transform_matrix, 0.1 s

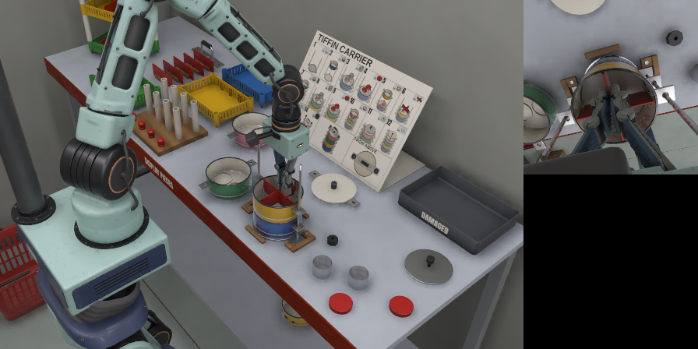R 433 -69 109, 0 0 -100, 0 -100 0, 2. Base. Camera -271 -872 1011, 48 61 -63, 78 -62 0
matrix: 1.000 0.001 0.002 0.433 0.001 -1.000 0.004 -0.069 0.002 -0.004 -1.000 0.109; gripper: 0.002
base: 0.000 0.000 0.000

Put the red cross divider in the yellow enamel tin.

matrix: 1.000 0.001 0.003 0.433 0.001 -1.000 0.003 -0.069 0.003 -0.003 -1.000 0.099; gripper: 0.000
